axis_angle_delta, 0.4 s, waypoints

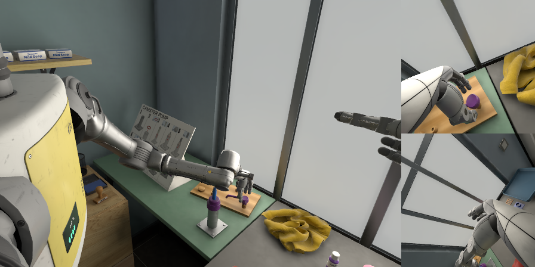R 607 -79 1451, -3 100 -9, 91 -1 -41, 104, tips 9 -10 133, 25 112 135, 7 113 135, -11 113 131. L 664 410 926, 9 -9 -99, -72 -69 0, 51, tips 13 -17 134, 25 -84 135, 6 -85 135, -11 -44 71. Base. Camera 238 -372 1598, 25 88 -41, 97 -26 4

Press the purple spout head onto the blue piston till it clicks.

right position: 0.0 0.0 0.0; index: 0.0 0.0 0.0; ring: 0.0 0.0 0.0
left position: 0.1 0.0 -1.4; rotation: 0.14 0.02 -0.99 0.4; gripper: 4.2; thumb: 0.1 -0.5 0.0; index: 0.0 0.4 0.0; middle: 0.0 0.4 0.0; ring: 0.0 0.0 0.0
base: 0.0 0.0 0.0
